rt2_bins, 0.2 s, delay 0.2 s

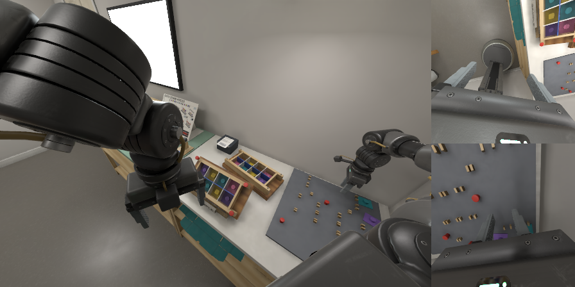R 267 -776 953, 0 1 -100, 50 -87 -1, 38. L 316 -20 1240, 0 0 -100, 0 -100 0, 110. Base. Camera 129 -36 1546, 73 -32 -60, -40 -91 0

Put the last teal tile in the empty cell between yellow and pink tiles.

0 108 100 119 127 128 132 166 128 128 128 128 128 128 0 128 128 128
